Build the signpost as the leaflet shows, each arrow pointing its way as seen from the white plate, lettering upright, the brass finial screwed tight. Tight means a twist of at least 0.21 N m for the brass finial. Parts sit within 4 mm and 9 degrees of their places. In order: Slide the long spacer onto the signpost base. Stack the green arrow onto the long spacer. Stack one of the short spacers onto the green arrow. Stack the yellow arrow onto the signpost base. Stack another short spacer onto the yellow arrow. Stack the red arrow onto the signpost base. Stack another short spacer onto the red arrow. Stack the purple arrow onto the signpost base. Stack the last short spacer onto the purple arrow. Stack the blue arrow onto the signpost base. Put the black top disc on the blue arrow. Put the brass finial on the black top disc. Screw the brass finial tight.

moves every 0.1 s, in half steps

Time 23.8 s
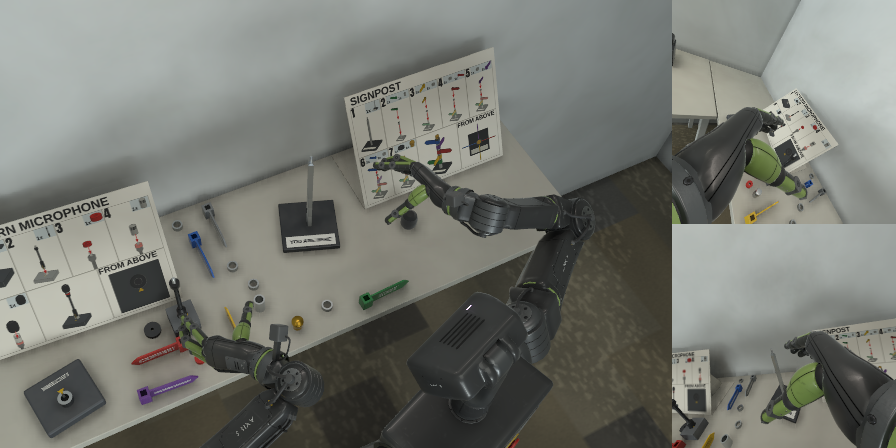C556 R539812479417556501482472594096t515488623i521606624m504606625r487607622l472604602e642836480 L461812407474535590596499528096t515512623i521394624m504394625r487393622l472396602e451831325

R500498498 L500498498
R500494498 L500494498
R500484498e500486500 L500484498e500486500
R500472498e506470499 L500472498e500472500
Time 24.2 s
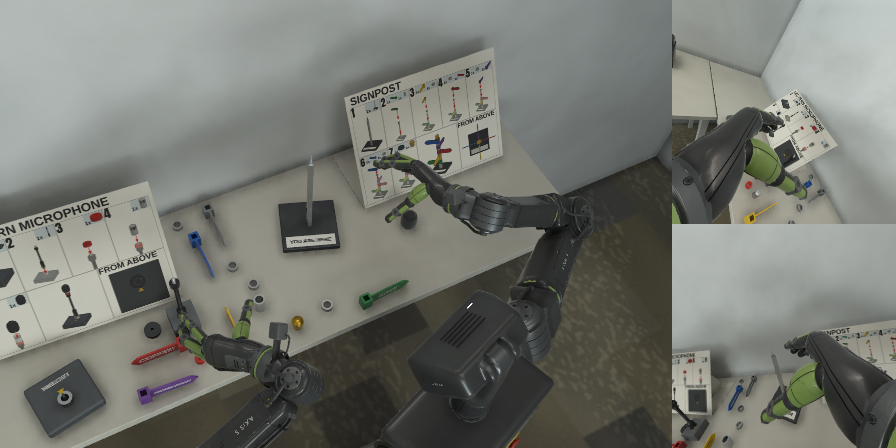C556 R539810479417556501482472594096t515488623i521606624m504606625r487607622l472604602e641836481 L461809407474535590596499528096t515512623i521394624m504394625r487393622l472396602e451829325

R502460498e502462500 L502462498e500462500
R502452498e491464504 L502452498e499458504
R500448498e491458504 L500448498e499454504
R500450500e498456500 L500452500e500454500
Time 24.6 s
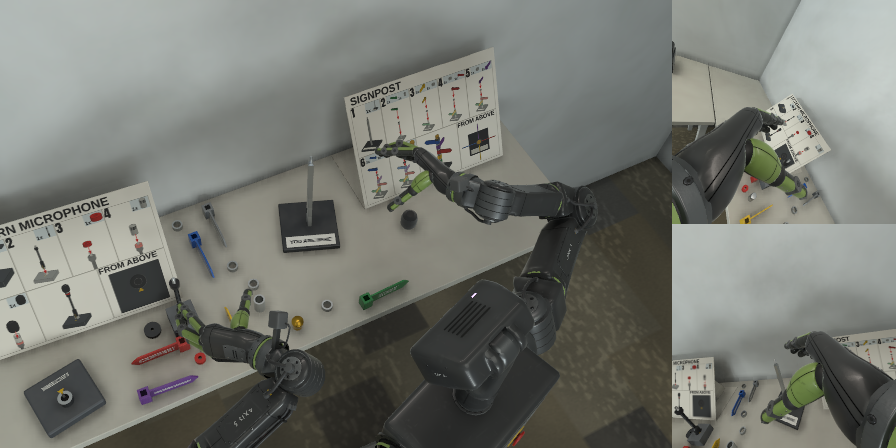C556 R539800479417556501482472594096t515488623i521606624m504606625r487607622l472604602e640827481 L461799407474535590596499528096t515512623i521394624m504394625r487393622l472396602e451820326

R500452500e500454500 L500454500e500454500
R502454498e498456500 L502454498e500456500
R501462496e502462500 L502462498e500462498
R502464498e502464498 L502464498e500464500
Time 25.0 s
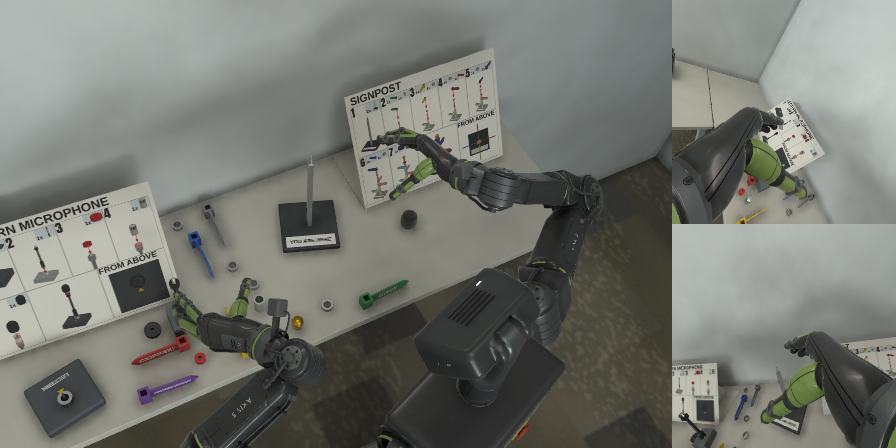C556 R539791479417556501482472594096t515488623i521606624m504606625r487607622l472604602e640817481 L461790407474535590596499528096t515512623i521394624m504394625r487393622l472396602e451810326

R500458498e500460500 L502458498e500460500
R500456498e500456500 L502456498e500458500
R502458498e500460500 L502458498e500460500
R502466498e502468500 L501466496e500468498
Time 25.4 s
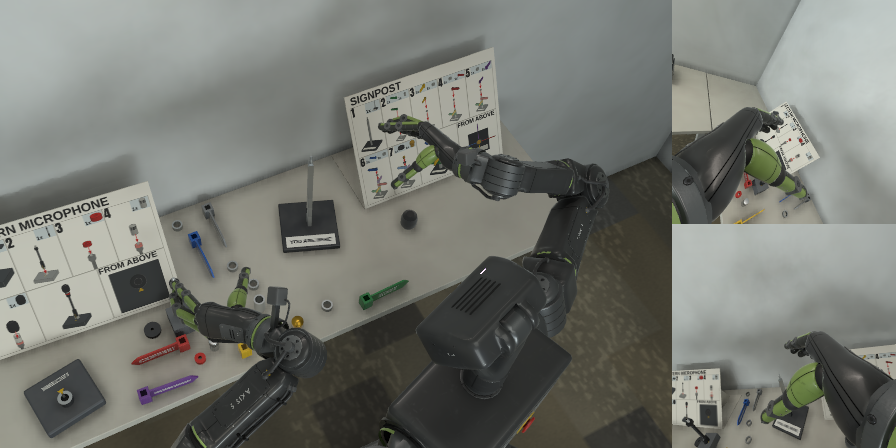C556 R539782480417556501482472594096t515488623i521606624m504606625r487607622l472604602e640808481 L461781407474535590596499528096t515512623i521394624m504394625r487393622l472396602e451801326

R502466498e500468500 L501468496e500470500
R501466496e500468500 L502468498e500470500
R501474496e507468496 L502474498e500472498
R502486498e515476493 L502486498e501482494
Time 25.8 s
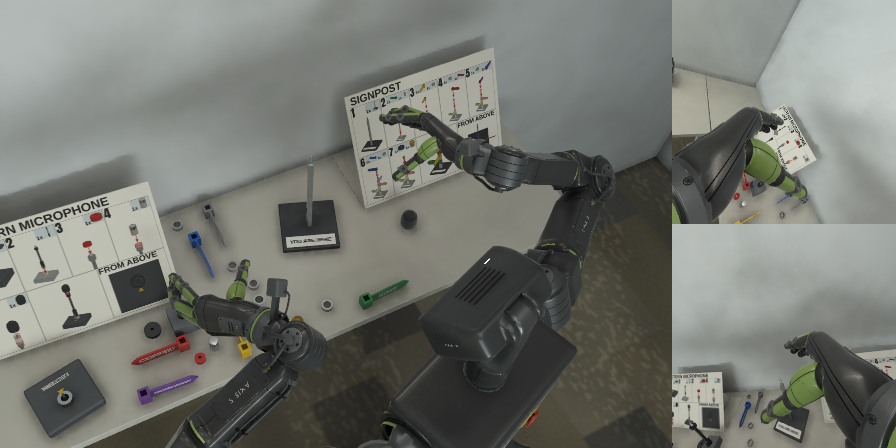C556 R539776480417556501482472594096t515488623i521606624m504606625r487607622l472604602e641801481 L461776407474535590596499528096t515512623i521394624m504394625r487393622l472396602e451795325

hold
hold
hold
hold
hold
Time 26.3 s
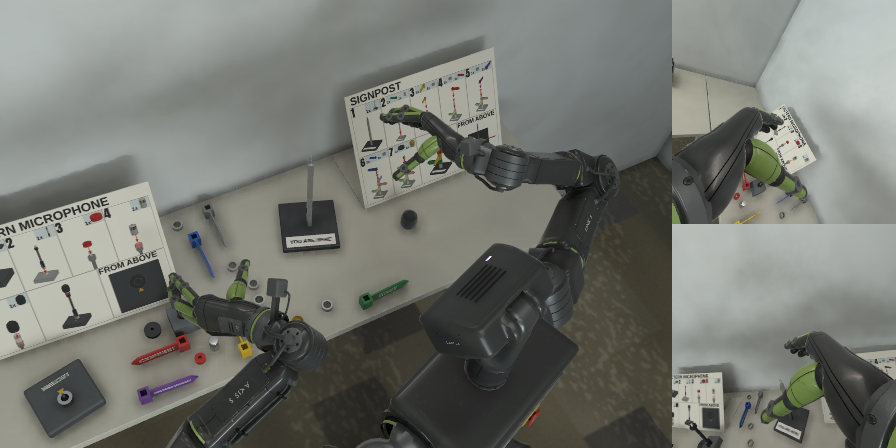C556 R539776480417556501482472594096t515488623i521606624m504606625r487607622l472604602e642800480 L461776407474535590596499528096t515512623i521394624m504394625r487393622l472396602e451794325

Ri499500500m500496500
Ri497500500m500476497r500484501l500495502
Ri496500500m501450480r500456492l502471507
Ri495500500m502446456r502438465l506442491
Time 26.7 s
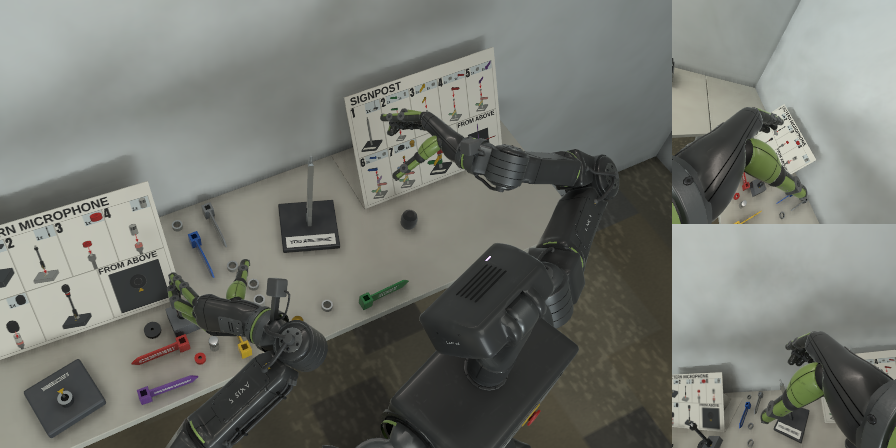C556 R539776480417556501482472594083t515488623i518605624m505566613r487573618l473584608e642800480 L461776407474535590596499528096t515512623i521394624m504394625r487393622l472396602e451794325

Rm502467457r503453448l507442463
Rm501488475r502480458l505469455
Rr501497481l501493468
Rm500499495l500500490
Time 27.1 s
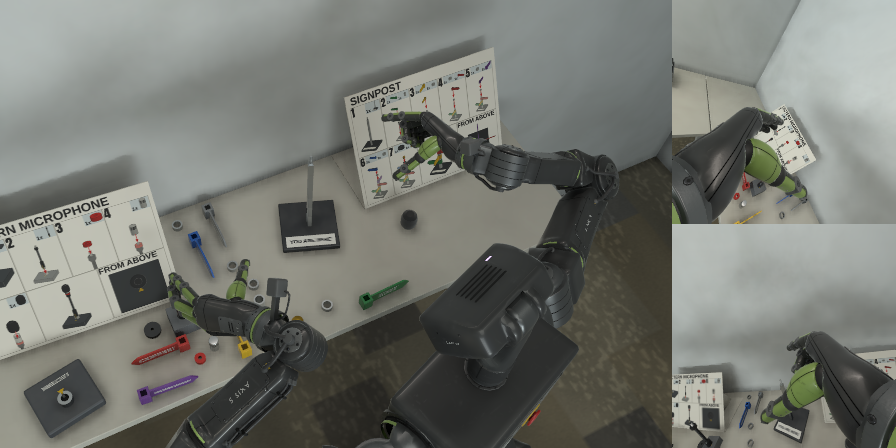C556 R539776480417556501482472594072t515488623i515605624m506544579r490539570l479538563e642800480 L461776407474535590596499528096t515512623i521394624m504394625r487393622l472396602e451794325

Rr500500498l501500498
Rr500500498l501500498
Rr500500498
Rr500500498
Rl500501499
Rr500501499
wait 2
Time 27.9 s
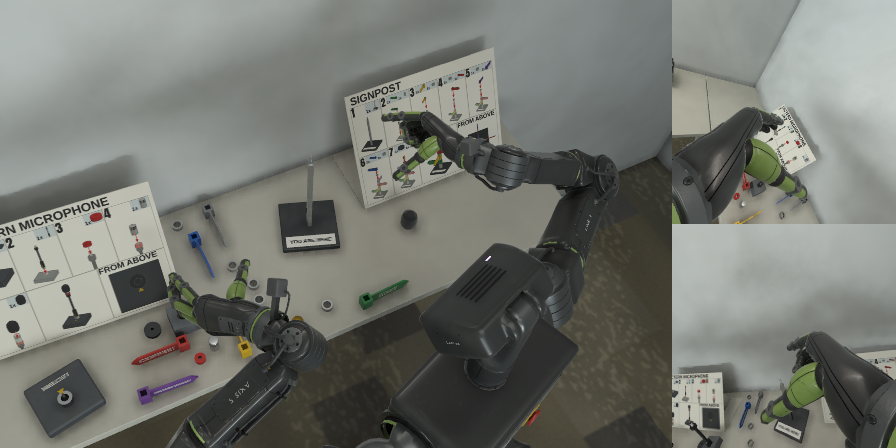C556 R539776480417556501482472594072t515488623i515605624m506544575r490540566l479539560e642800480 L461776407474535590596499528096t515512623i521394624m504394625r487393622l472396602e451794325

R489502505500492500500t500511502i500483502
R472506513500484498500
R450514524499476494500t500513501i500486501
R427526531498468492500t500510500i500490500
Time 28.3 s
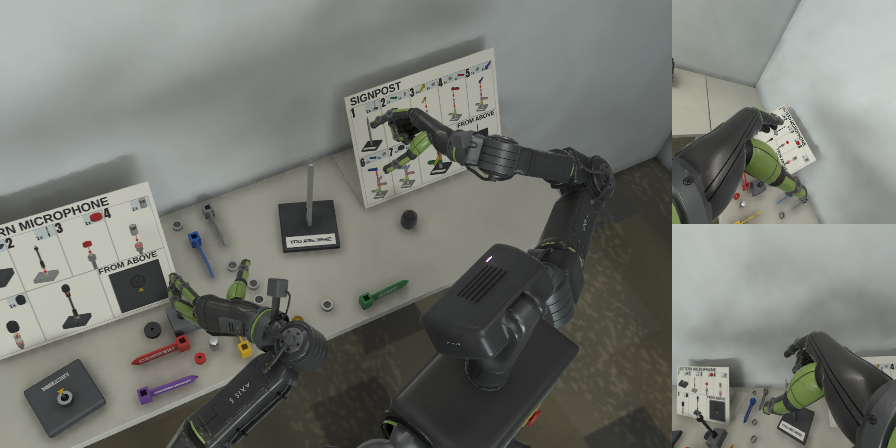C556 R533778482419558491471473592052t515499625i515589626m506544574r490540566l479539560e639803482 L461775407474535590596499528096t515512623i521394624m504394625r487393622l472396602e451794325

R412546526496468493500t500509500i500490500
R405566514494472491500t500509500i500496500
R416586491494480491500t500509500i500496500
R434600470492488492500t500500499i500496500
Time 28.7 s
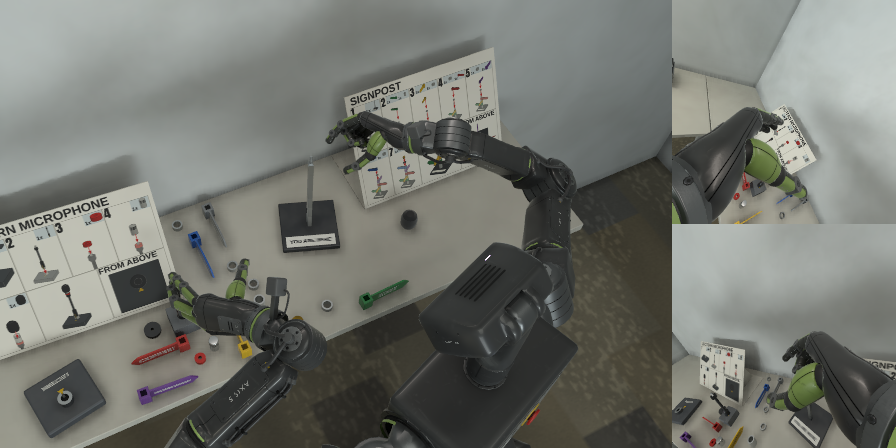C556 R513793485427563472450480584036t515511625i515581626m506544574r490540566l479539560e624813485 L460776407474536590596499528096t515512623i521394624m504394625r487393622l472396602e451794325

R451608456492496494500t501513499i502480497m500500498r500500498l500500498
R460612450493500495500t500503500i500499500m500499500r500500499l500499500
R464614449493500495500i500501500m500500501l500499500
R466614448493500495500t499498500i499509501m500500501r500500501l500500501
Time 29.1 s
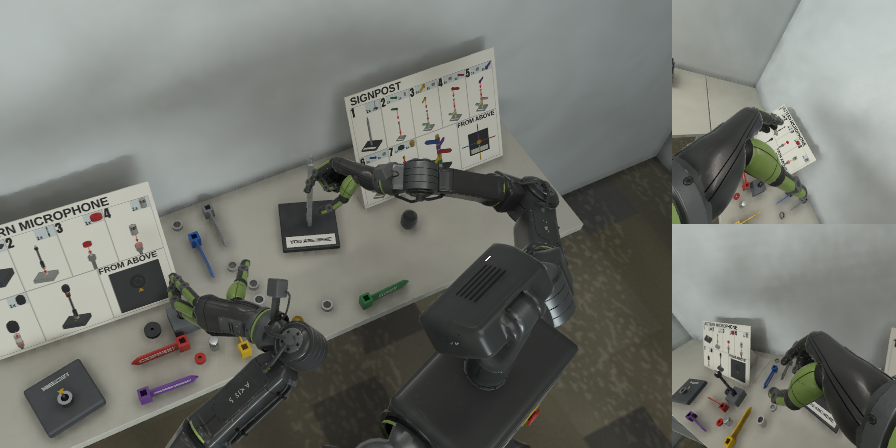C556 R503818475431564467447487584027t515517625i516574625m506543574r490540565l479539559e618825482 L461775407474535590596499528096t515512623i521394624m504394625r487393622l472396602e451794325

R464612451493498495500
R461612454493498495500
R458614458493496495500
R454614461495494495500
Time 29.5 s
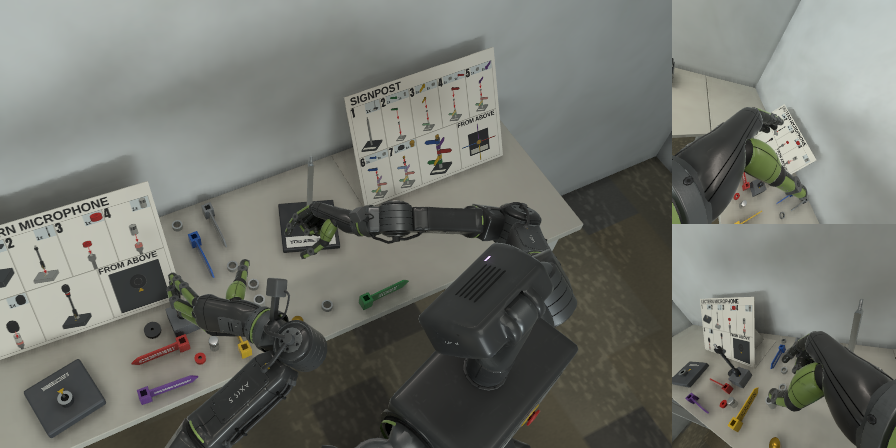C556 R494844464434565461445494583030t515516624i515577626m506544574r490540566l479539560e612839475 L461776407474535590596499528096t515512623i521394624m504394625r487393622l472396602e451794325

R452612468495492497500
R453608474495490497500
R461594484496488499500
R470576493496488499500
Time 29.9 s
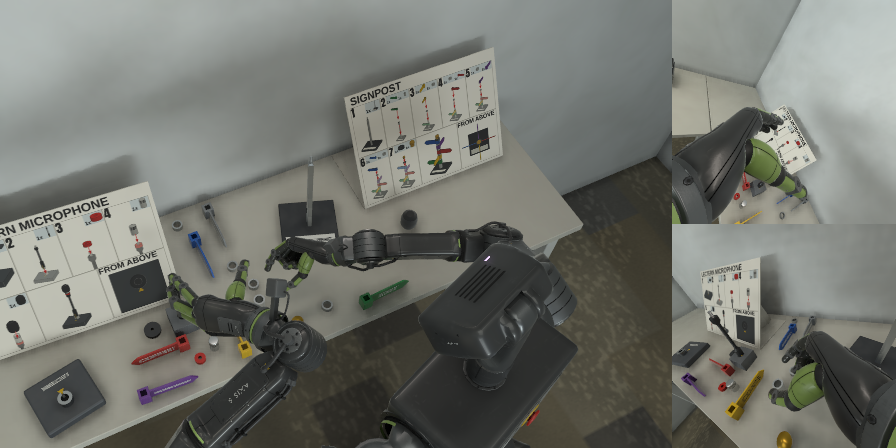C556 R483868458439565454438498579030t515516624i515577626m506544574r490540566l479539560e605848469 L460776407474535590596499528096t515512623i521394624m504394625r487393622l472396602e451794325

R479550499498492500500
R488532501498494500500
R496516499
hold
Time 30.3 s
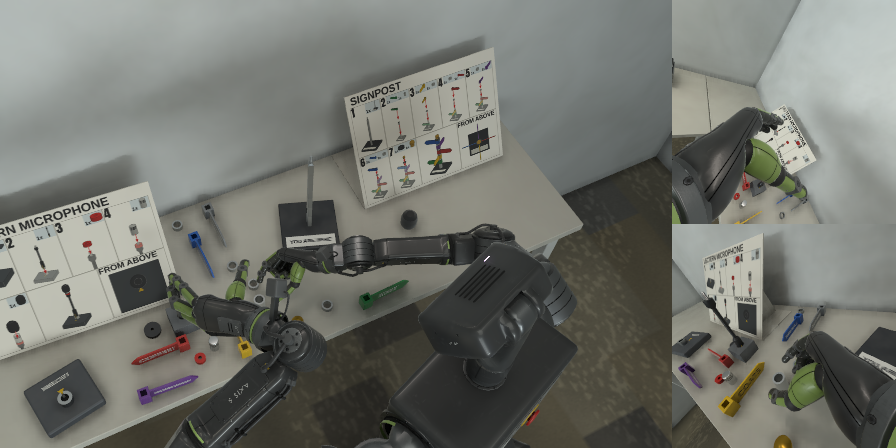C556 R479877457442564449434500575030t515516624i515577626m506544574r490540566l479539560e602848468 L461776407474535590596499528096t515512623i521394624m504394625r487393622l472396602e451794325

hold
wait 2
R502496500
R504494499
hold
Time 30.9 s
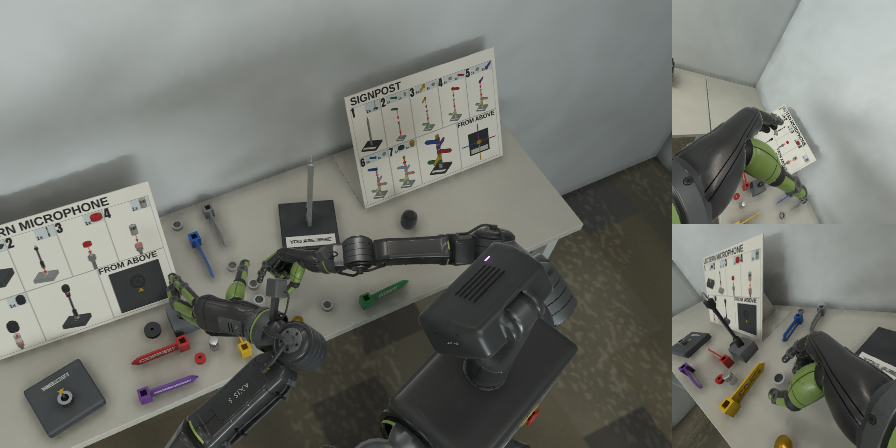C556 R480876457442564450434500575030t515516624i515577626m506544574r490540566l479539560e602848468 L461776407474535590596499528096t515512623i521394624m504394625r487393622l472396602e451794325

hold
hold
R494510499
R483522498
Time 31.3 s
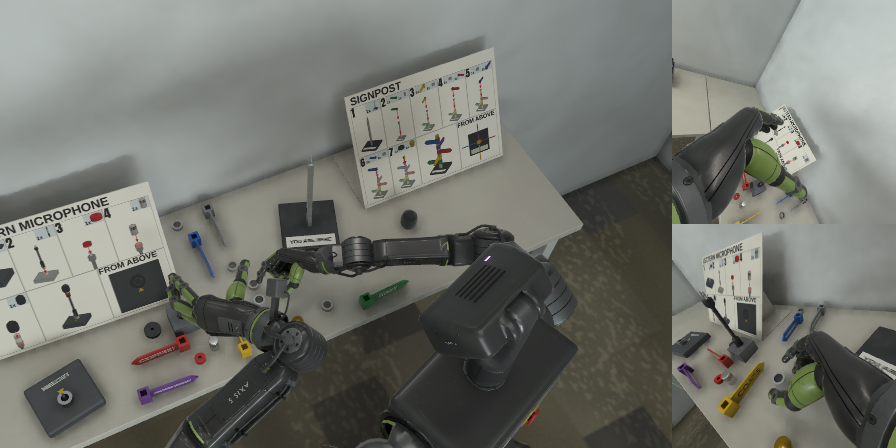C556 R479878457442564450434500575030t515516624i515577626m506544574r490540566l479539560e601849468 L461776407474535590596499528096t515512623i521394624m504394625r487393622l472396602e451794325

R478530495
R478536493502498500500
R487538495
R493532497
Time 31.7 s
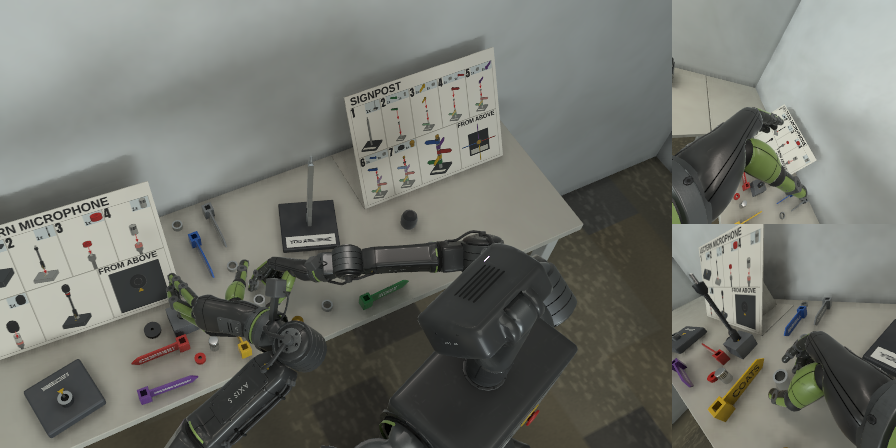C556 R474886456443565449434500575030t515516624i515577626m506544574r490540566l479539560e596851465 L460776407474535590596498528096t515512623i521394624m504394625r487393622l472396602e451794325

R499526496
R502518498
R502510500
hold
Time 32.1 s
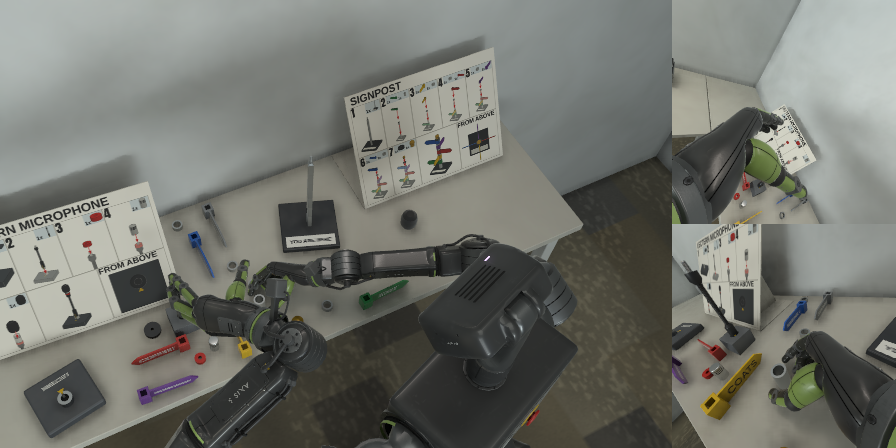C556 R474890456443565450434499575030t515516624i515577626m506544574r490540566l479539560e596852464 L461776407474535590596499528096t515512623i521394624m504394625r487393622l472396602e451794325

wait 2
Rt500507500i500495500
hold
Rt500506500i500494500
Rt500505500i500494500
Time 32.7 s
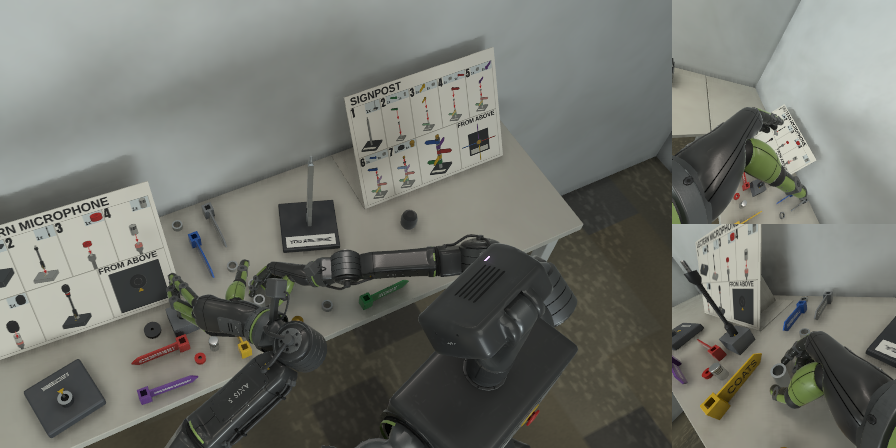C556 R474890456443565450434500575021t515522624i515573626m506543574r490540566l479539560e596852464 L461776407474535590596499528096t515512623i521394624m504394625r487393622l472396602e451794325

Rt500504500i500494500
Rt500504500i500494500
Rt500504500i500494500
Rt500505500i500494500
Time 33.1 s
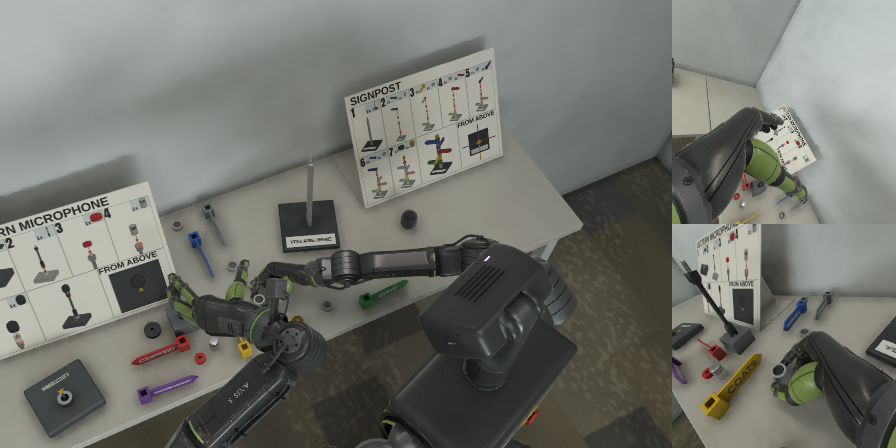C556 R474890456443565450434500575013t515527625i515566626m506543574r490540566l479539560e596852463 L461776407474535590596499528096t515512623i521394624m504394625r487393622l472396602e451794325

Rt500501500i500498500
Rt500505499i500494498m500500499r500500499l500500499
Rt501509497i501490496m500500497r500500497l500500497
Rt501512496i502488496l501500497
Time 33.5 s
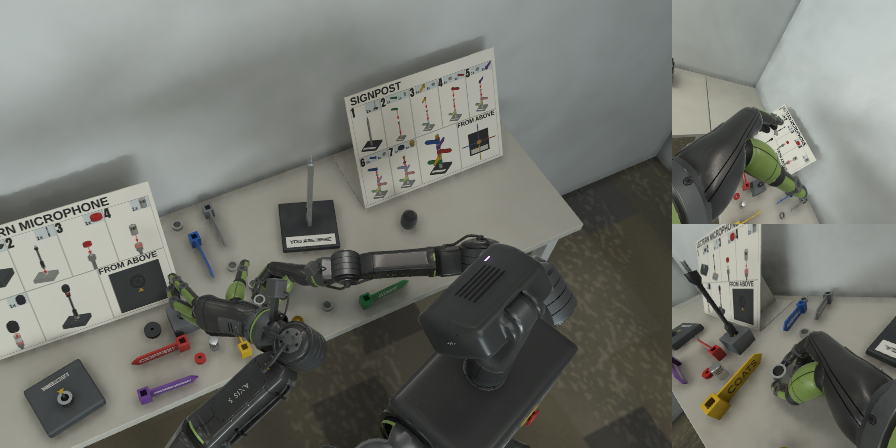C556 R474890456443565450434500575011t515527625i515563625m506544573r490540565l479539559e596852464 L461776407474535590596499528096t515512623i521394624m504394625r487393622l472396602e451794325

Rm500500497r500500497
Rt501513497m500500497r500500497l501501497
Rm500500497r500500497
Rm500500497r500500497l500500498
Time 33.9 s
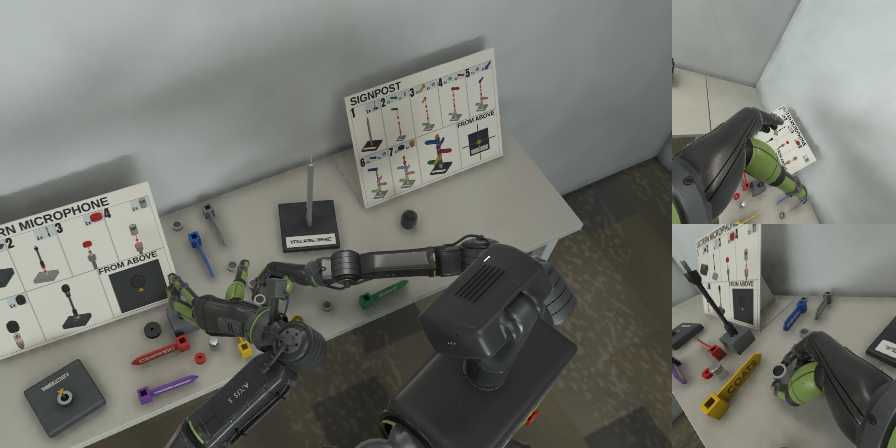C556 R474890456443565450434500575011t515528624i516563625m506544569r490540561l479540555e596852464 L461776407474535590596499528096t515512623i521394624m504394625r487393622l472396602e451794325

Ri501489497m500500497r500500497l500500498
R502488500
R504474499m500500497r500501498l500501498
R511450504500502502500
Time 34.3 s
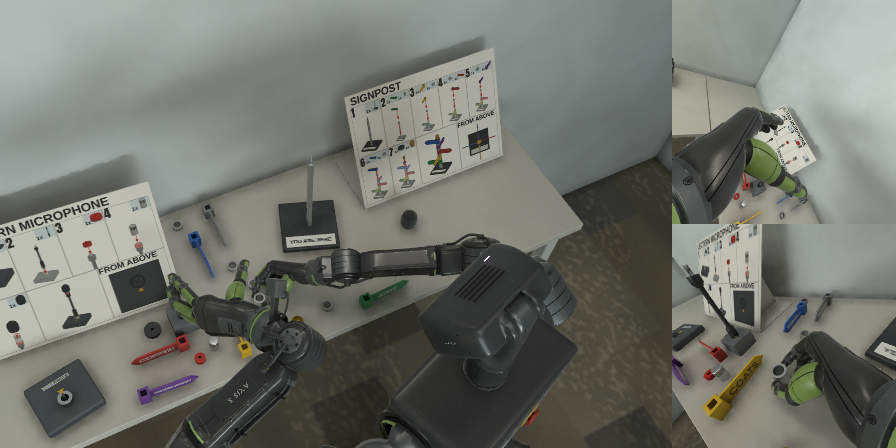C556 R474888456443565450434500575011t515528624i515564625m506544566r491540558l479540553e596852464 L460776407474535590596499528096t515512623i521394624m504394625r487393622l472396602e451794325

R522424507500506500500m500500497r499501499
R536406514500510500500
R546396522500512500500m500501498r499501499l500501499
R553394533500514500500
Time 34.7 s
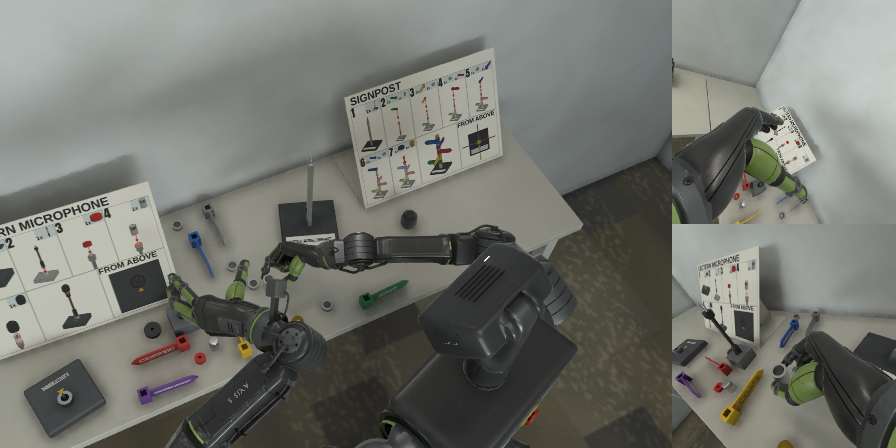C556 R481868460439564454439499580011t515528624i515564625m506544563r490541557l478541552e603848468 L461776407475535590596499528096t515512623i521394624m504394625r487393622l472396602e451794325

R555394545500516500500
R556400555500514500500r500502499
R556402563500512500500
R551408570500512500500
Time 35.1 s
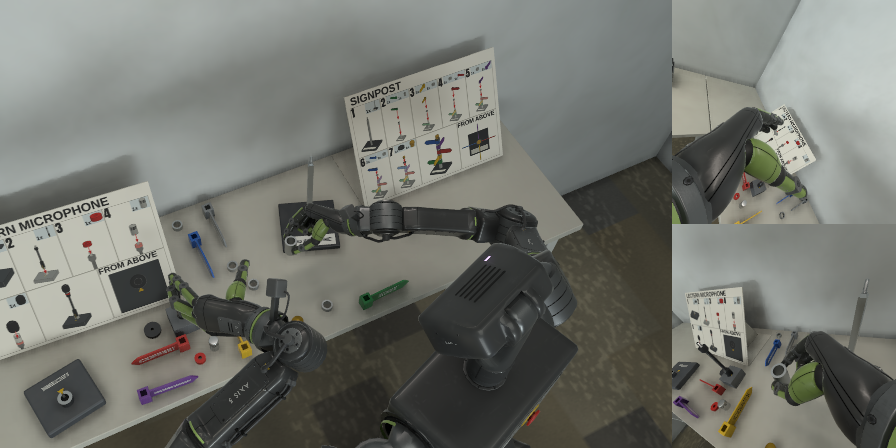C556 R493847472434565462449499586011t515528624i515564625m506545562r490543556l478542551e613838476 L461776407474535590596499528096t515512623i521394624m504394625r487393622l472396602e451794325

R548412577500510500500
R546420584500508500500
R541426591500508500500e529452518
R538432594500506500500e520460514
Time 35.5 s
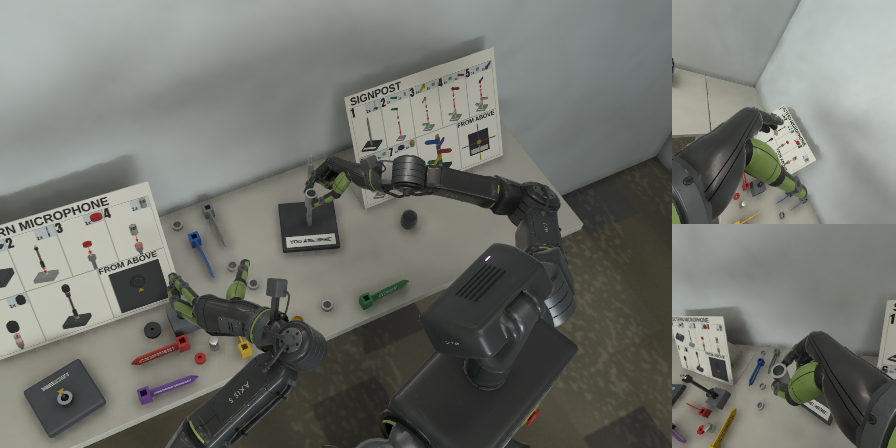C556 R503829491431565466455499590011t515528624i515564625m506545562r490543556l478542551e621825482 L461776407474535590596499528096t515512623i521394624m504394625r487393622l472396602e451794325

R535440597500504500500
R530448594
R524462579
R515478558
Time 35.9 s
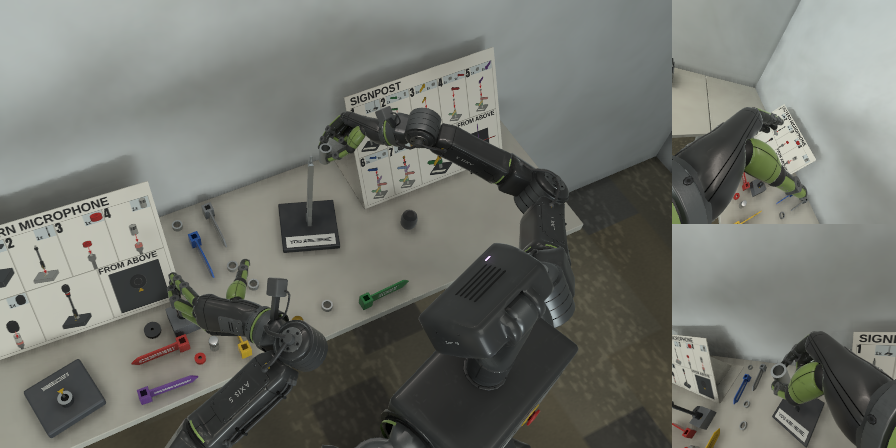C556 R510818511431564467456500590011t515528624i515564625m506545562r490543556l478542551e622818484 L461776407474535590596499528096t515512623i521394624m504394625r487393622l472396602e451794325

R509488541
R505494521500498500500
R501496506
hold
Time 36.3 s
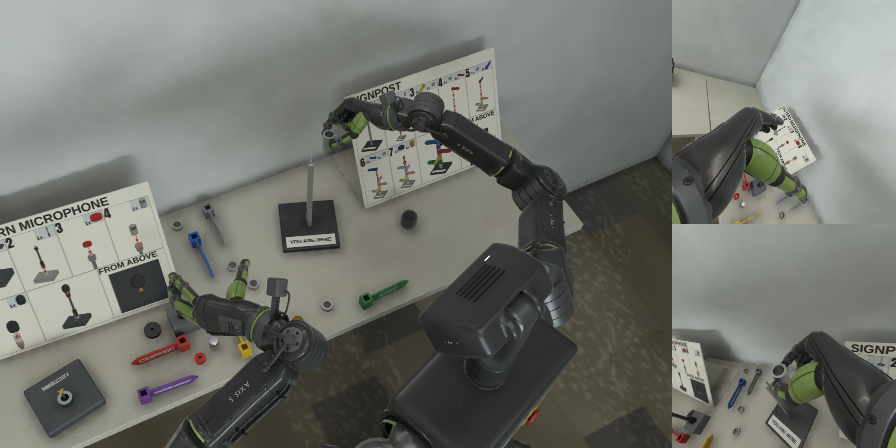C556 R511817517432564466455500589011t515528624i515564625m506545562r490543556l478542551e621817485 L461776407474535590596499528096t515512623i521394624m504394625r487393622l472396602e451794325

R502498498502502500500
Rt500512497
hold
R492498494
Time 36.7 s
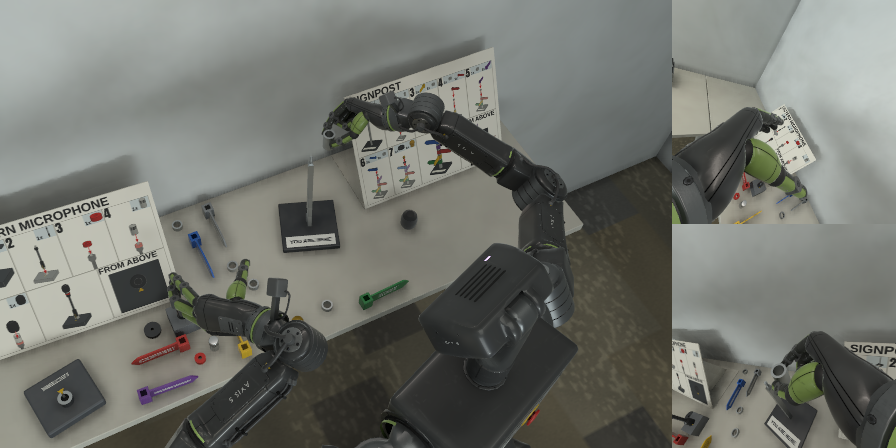C556 R511817518432565467456500590011t515528624i515564625m506545562r490543556l478542551e621817484 L461775407474535590596499528096t515512623i521394624m504394625r487393622l472396602e451794325

R480498486
R468500479
R459504474
R464508477
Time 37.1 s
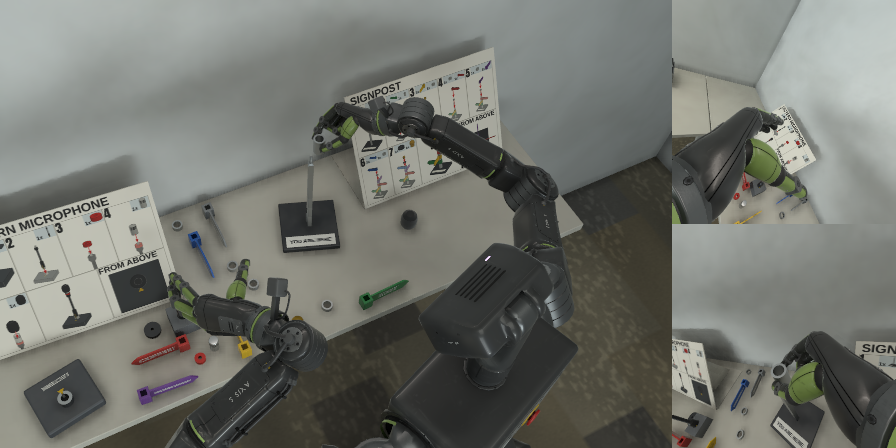C556 R504818514432565467456500590011t515528624i515564625m506545562r490543556l478542551e616818485 L461776407474535590596499528096t515512623i521394624m504394625r487393622l472396602e451794325

R478514485
R492522492
R499528496
R502536500
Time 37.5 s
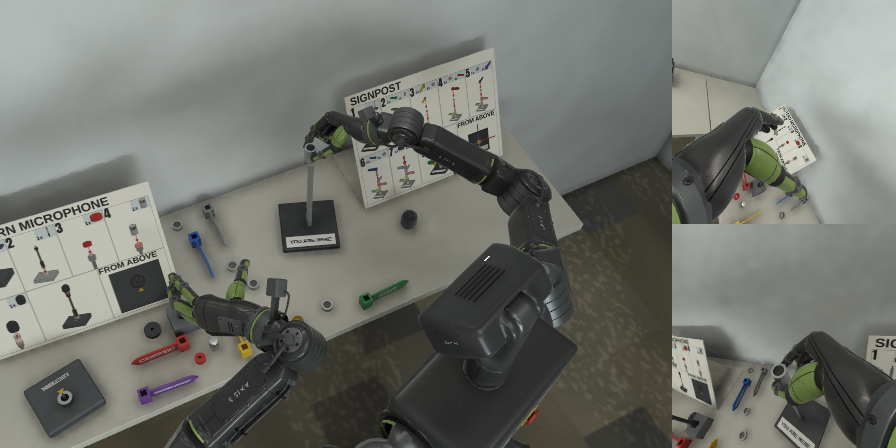C556 R501823512432565467456500590011t515528624i515564625m506545562r490543556l478542551e614821484 L461776407474535590596499528096t515512623i521394624m504394625r487393622l472396602e451794325

R502548500
R502560498
R502572498
R502582498
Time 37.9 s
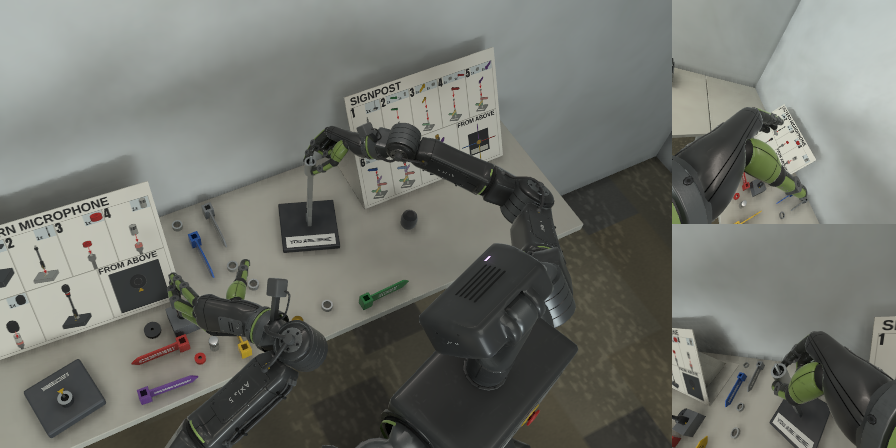C556 R501837512432565467456500590011t515528624i515564625m506545562r490543556l478542551e617826482 L461775407474535590596499528096t515512623i521394624m504394625r487393622l472396602e451794325

R502586498
R502586498
R500584498
R500586498
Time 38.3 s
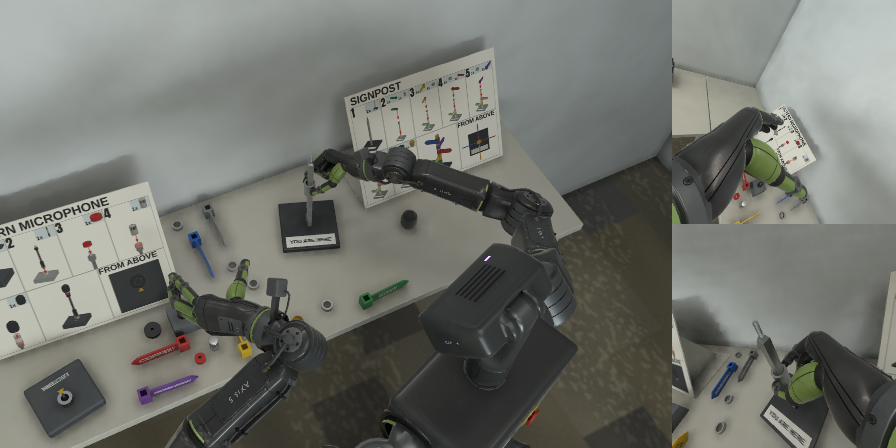C556 R501857512432565467456500590011t515528624i515564625m506545562r490543556l478542551e618832479 L461776407474535590596499528096t515512623i521394624m504394625r487393622l472396602e451794325

R502584498
R502584498
R500582498e483530481
R502570500e484526483
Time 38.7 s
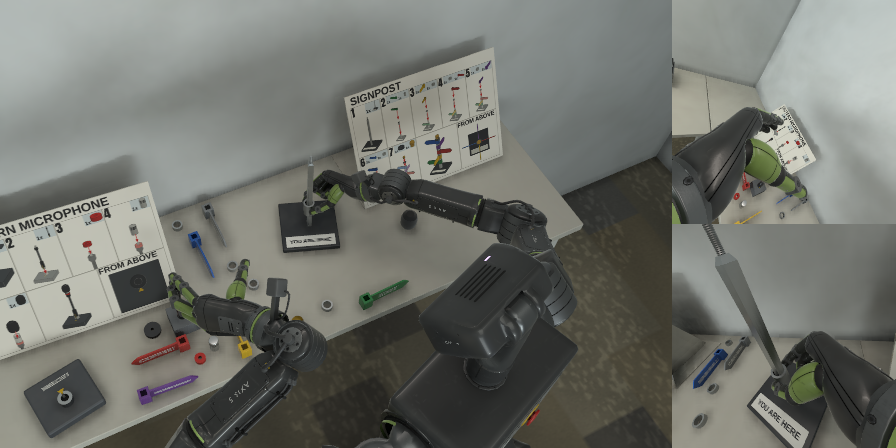C556 R501876512432565466456500590011t515528624i515563625m506545562r490543556l478542551e616839475 L461775407474535590596499528096t515512623i521394624m504394625r487393622l472396602e451794325

R502558500e485520489
R502542500e488514492
R502524498e491508496
R502512498e493504497
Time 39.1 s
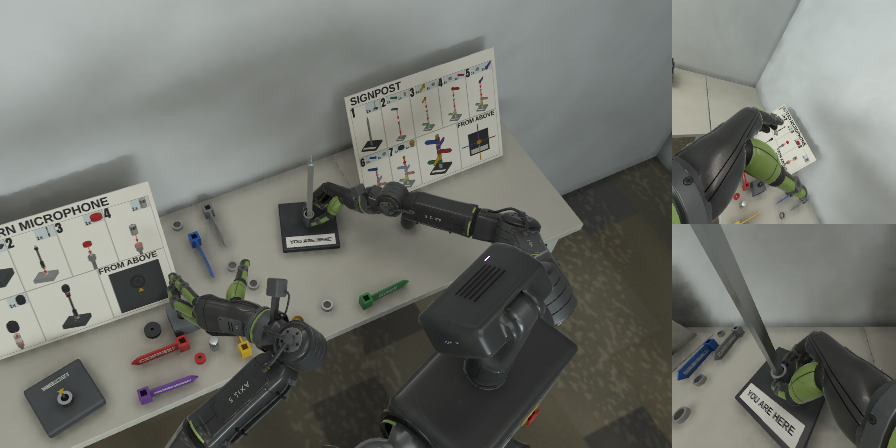C556 R501886512431565466456500590011t515528624i515563625m506545562r490543556l478542551e614842473 L461776407474535590596499528096t515512623i521394624m504394625r487393622l472396602e451794325

Re496502499
hold
hold
R500498498500498500500t500506499i501494499
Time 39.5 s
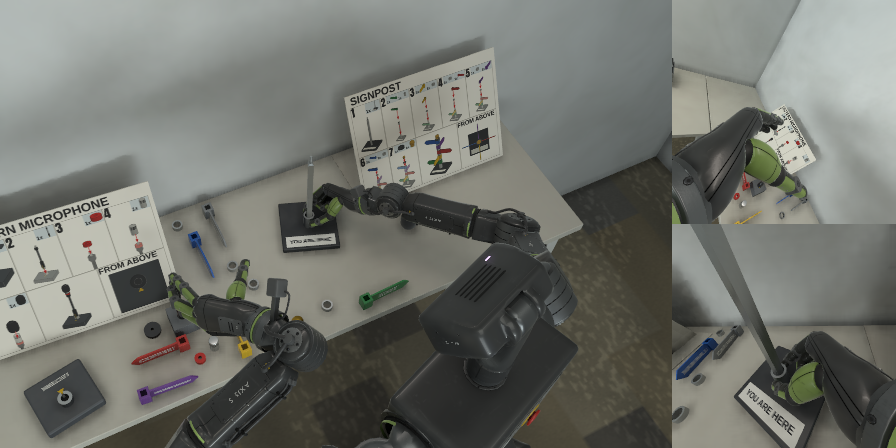C556 R501887512432565466456500590011t515528624i515564625m506545562r490543556l478542551e613842473 L461776407474535590596499528096t515512623i521394624m504394625r487393622l472396602e451794325

Rt500499500i500499500
Rt500498500i500502500
Rt500496500i500504500
Rt500491500i500511500m500500502r500499502l500499501
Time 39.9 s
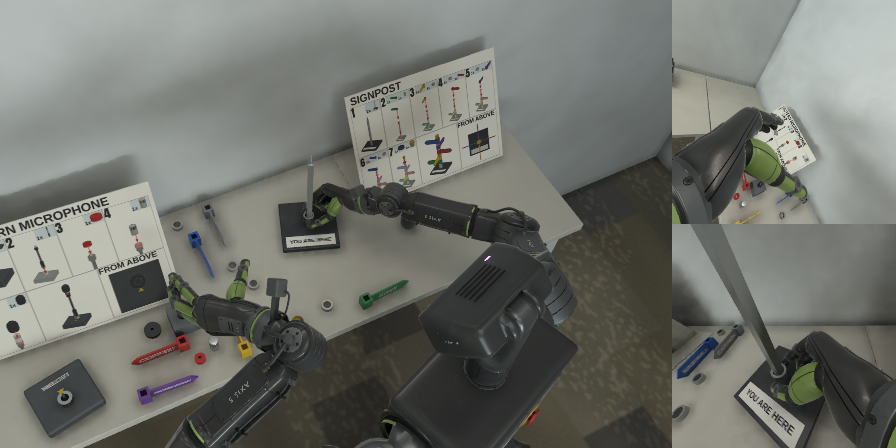C556 R501887512432565466455500589016t515524624i515567626m506545562r490543556l478542551e613842473 L461776407474535590596499528096t515512623i521394624m504394625r487393622l472396602e451794325

Rm500499507r500500504l501497503
Rt500495500m500498508r500499504l501498505
Rm500499507r500497504l500499503
Rm500500505r500498504l500500502
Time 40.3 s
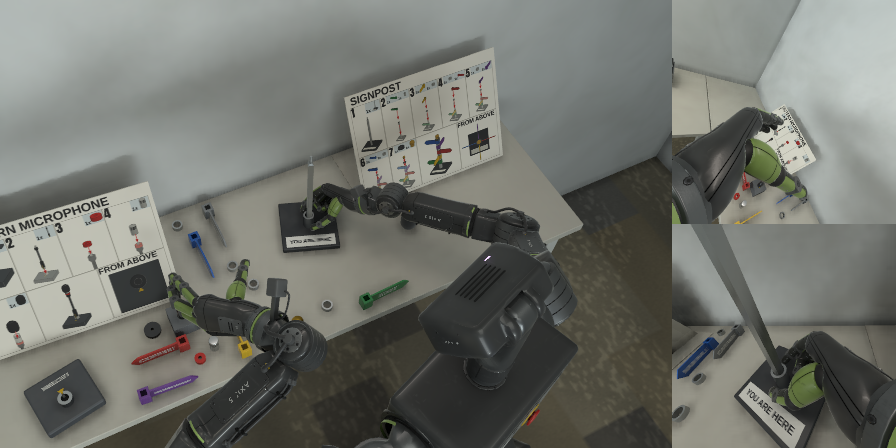C556 R501887512432565466455500589026t515518625i515576626m506543571r490541561l478539555e613842473 L461776407474535590596499528096t515512623i521394624m504394625r487393622l472396602e451794325

Rr500499505l500501503
Rm500500502
Rm500500501l501500502
R504492501r500500501
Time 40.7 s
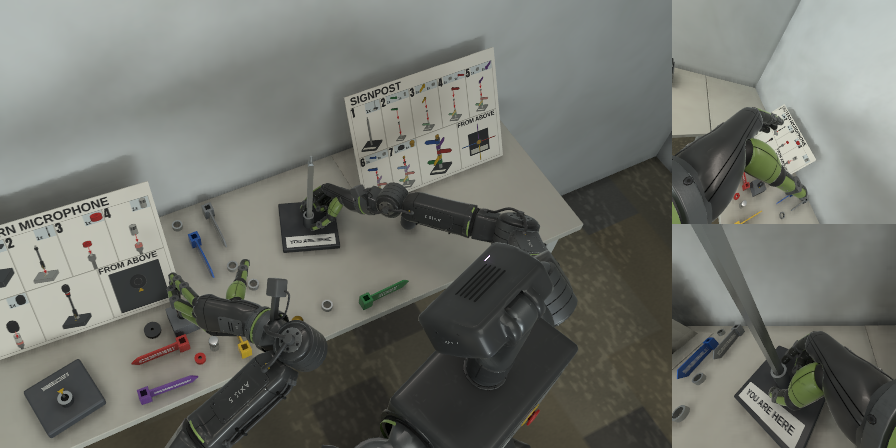C556 R501887512432565466455500589027t515518625i515576626m506543574r490540566l479540558e613842473 L461776407474535590596499528096t515512623i521394624m504394625r487393622l472396602e451794325

R511486504l500500501
R520476508l500500501
R531464511
R539452516
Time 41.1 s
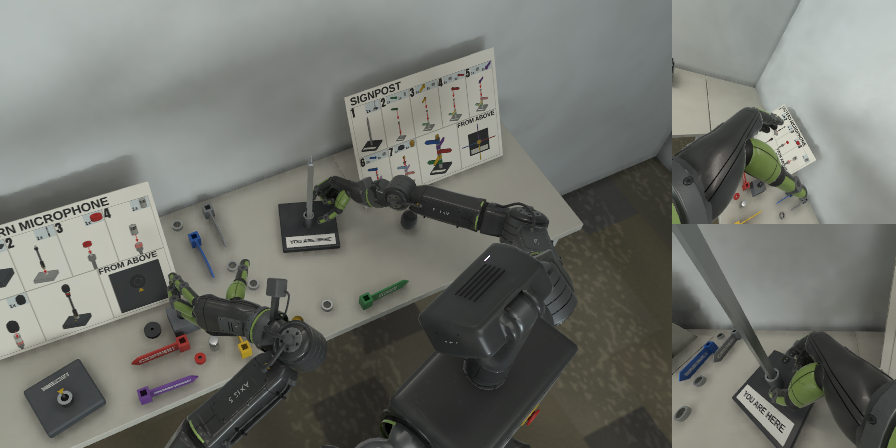C556 R506881514432565466455500589027t515518625i515576626m506543574r490540566l478539559e617839474 L461776407474535590596499528096t515512623i521394624m504394625r487393622l472396602e451794325

R543446519
R540432513
R533410503
R527390492
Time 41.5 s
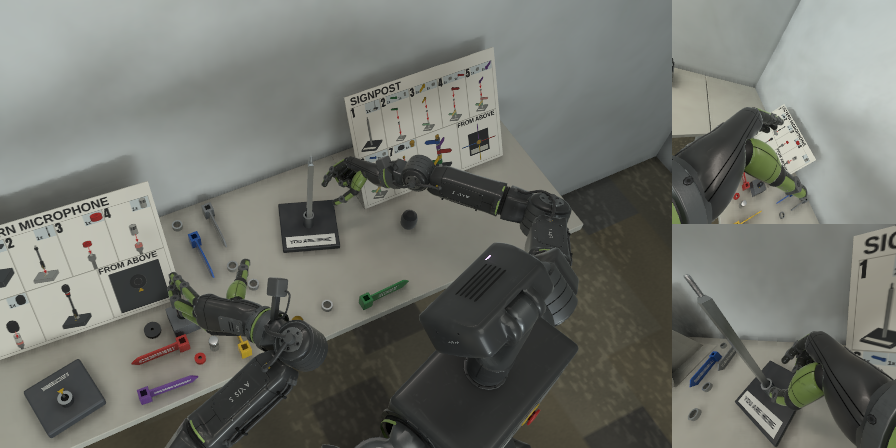C556 R514864517431565466456500590027t515518625i515576626m506543574r490540566l478539559e627830477 L461776407474535590596499528096t515512623i521394624m504394625r487393622l472396602e451794325

R523376482
R519370477
R519370477498500500500
R520366479
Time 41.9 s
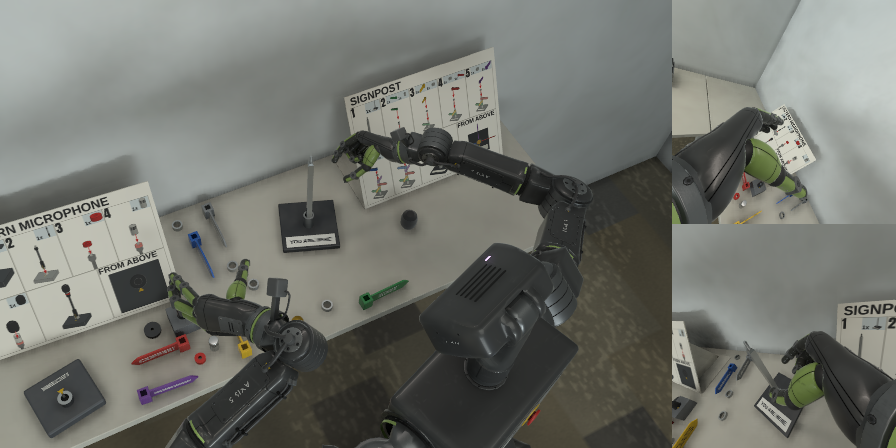C556 R519836513431564467456500590027t515518625i515576626m506543574r490540566l478539559e635818480 L461775407474535590596499528096t515512623i521394624m504394625r487393622l472396602e451794325

R520370479
R522368479
R522372479
R520380481
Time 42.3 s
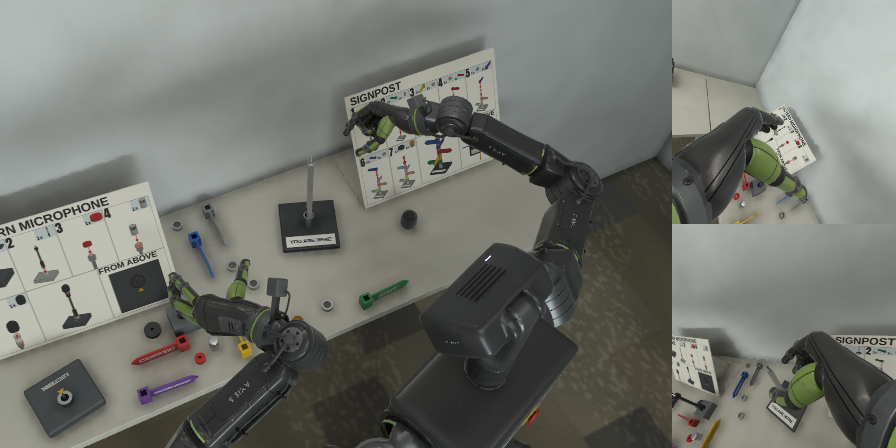C556 R524807509431564466456500590027t515518625i515576626m506543574r490540566l478539559e636809482 L461776407474535590596499528096t515512623i521394624m504394625r487393622l472396602e451794325

R514400482
R511424485
R508448490
R505470495
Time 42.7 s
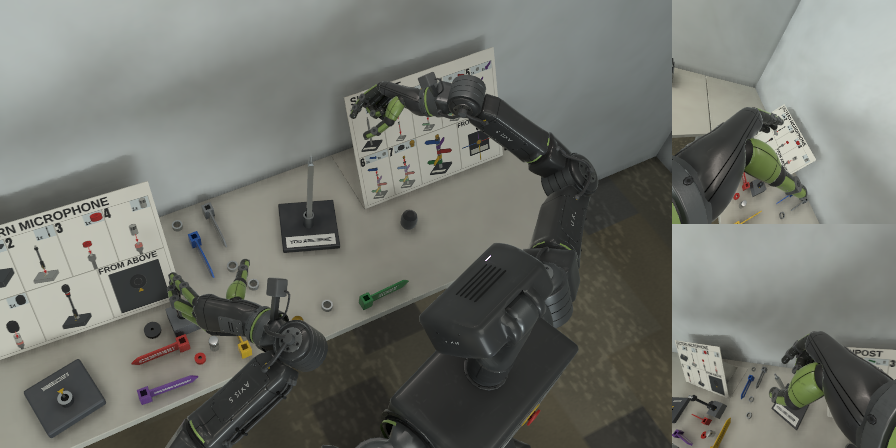C556 R526792507431564466456500590027t515518625i515576626m506543574r490540566l478539559e633805484 L461776407474535590596499528096t515512623i521394624m504394625r487393622l472396602e451794325

hold
R502496498
hold
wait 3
R499498494
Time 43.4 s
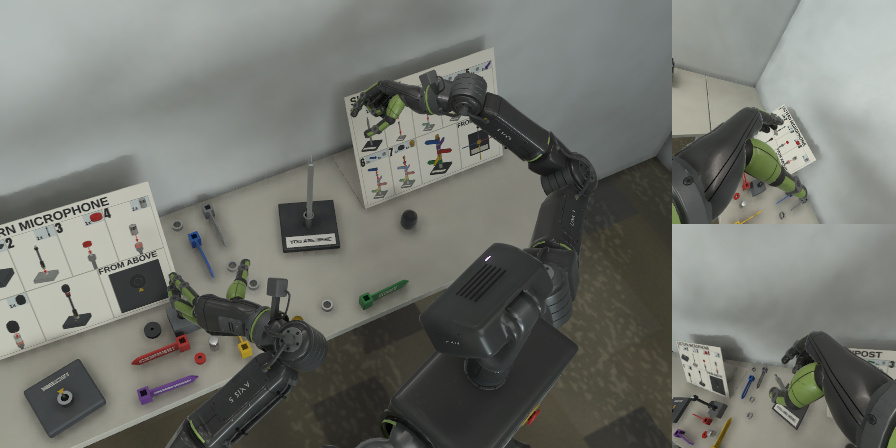C556 R526792507431564466455500590027t515518625i515576626m506543574r490540566l478539559e633805484 L461776407474535590596499528096t515512623i521394624m504394625r487393622l472396602e451794325

hold
hold
hold
B503500497
B510498490
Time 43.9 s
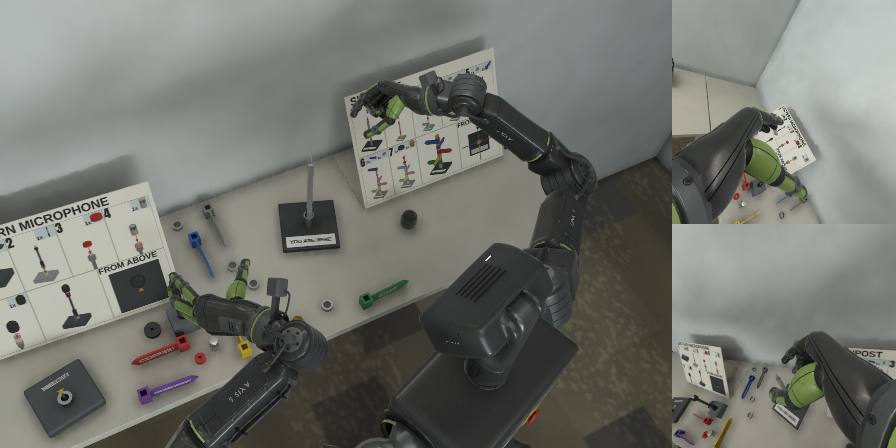C556 R526792507431564466456500590027t515518625i515576626m506543574r490540566l478539559e633805484 L461775407475535590596499528096t515512623i521394624m504394625r487393622l472396602e450794326

B520496480
B531493470
B539491461
B545490454
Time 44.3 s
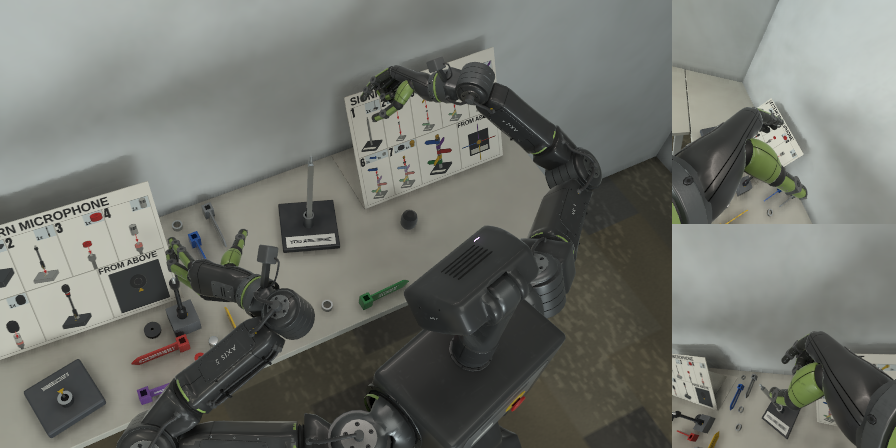C556 R532791520429564472464500593027t515518625i515576626m506543574r490540566l478539559e636805489 L458775427483535592598499519096t515512623i521394624m504394625r487393622l472396602e440794347

B550489450
B552488449
B550488450
B547489453
